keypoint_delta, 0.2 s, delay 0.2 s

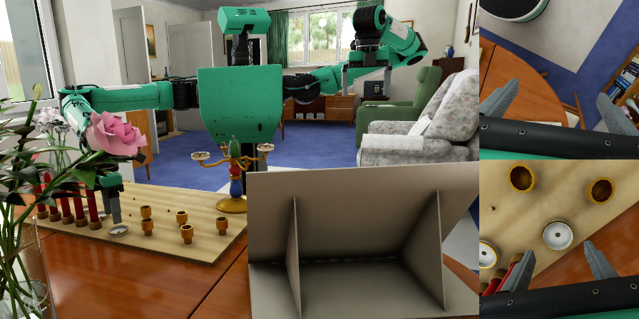R -354 355 823, 0 100 0, 58 0 -81, 68. L 380 83 1042, 0 100 0, 99 0 -10, 110. Base. Camera 427, -1 26 97, 100 5 0

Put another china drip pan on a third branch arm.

R502538502 L500500500500500500500500500 B500500500
